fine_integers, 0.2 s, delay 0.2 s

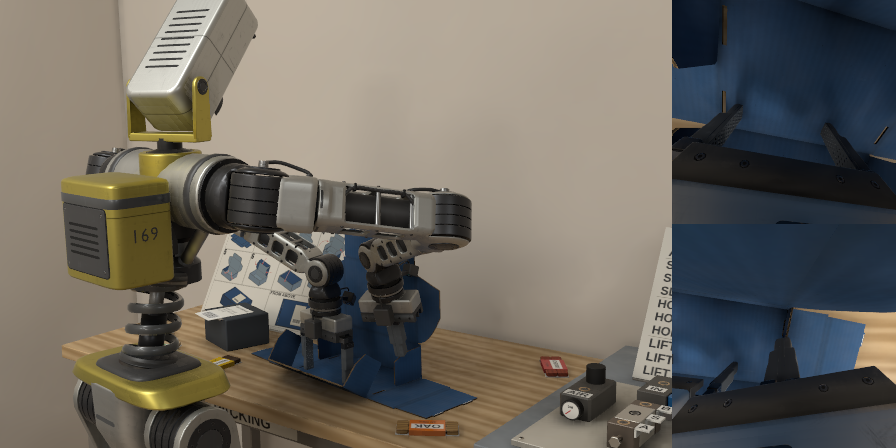R 466 -117 76, 27 0 -96, 33 -94 10, 0. L 403 29 15, 0 0 -100, -3 -100 0, 110. Base. Camera -778 -1269 617, 67 72 -17, 73 -69 -2
46592,-11705,7581,30159,5305,4209,0,40280,2893,1484,31409,-544,50,10954,0,0,0

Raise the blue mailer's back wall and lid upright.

46570,-11778,6382,30155,5292,3981,0,40244,3035,2484,31406,-679,56,6954,-13,-4,-3
